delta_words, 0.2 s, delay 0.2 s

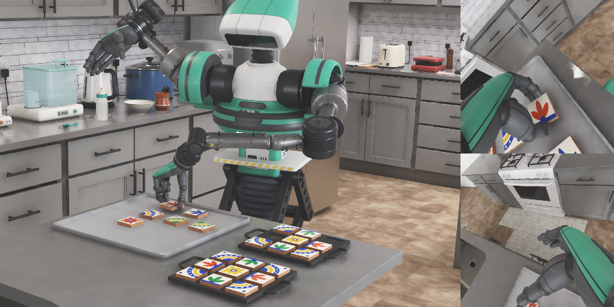R -344 212 2123, -10 59 -80, -89 31 34, 96, tips 15 -12 123, 21 106 124, 4 106 125, -13 107 122, -28 104 102. L -149 602 2078, 0 100 0, 75 1 -66, 45, tips 15 -17 124, 24 -77 125, 6 -78 125, -10 -40 62, -21 -40 56. Base. Camera 632, 1 21 98, 100 -3 0

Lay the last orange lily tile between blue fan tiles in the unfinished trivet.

R right 0 L right 37 up 28 near 33 ccw 1 close 15t501488498i499507499m500507499r500500497l500499497 B500500500
